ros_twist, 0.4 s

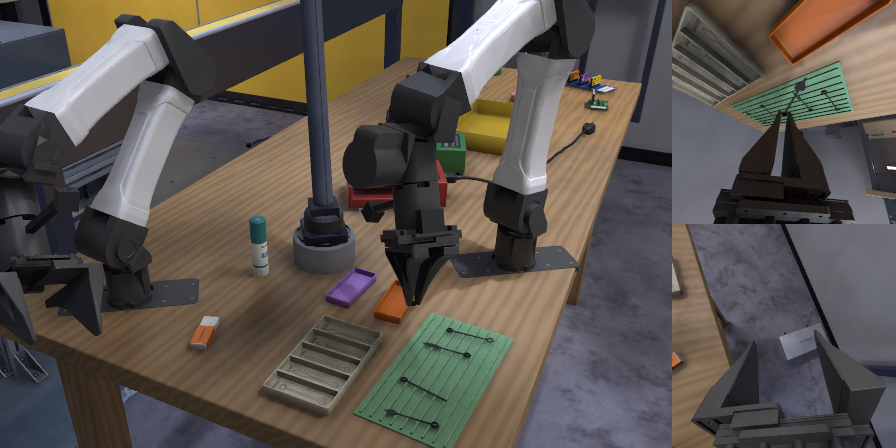R 299 -326 122, 70 22 -67, 60 -69 40, 75. L 227 84 69, 46 1 -89, -10 99 -4, 9. Camera 915 -124 557, -87 14 -47, 16 99 -1

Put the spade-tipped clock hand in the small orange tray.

right_twist: {linear: {x: 0.000, y: 0.000, z: 0.000}, angular: {x: 0.00, y: 0.00, z: 0.00}}
right_gripper: {position: 0.075}
left_twist: {linear: {x: -0.095, y: -0.026, z: -0.021}, angular: {x: 0.03, y: -0.01, z: -0.68}}
left_gripper: {position: 0.008}
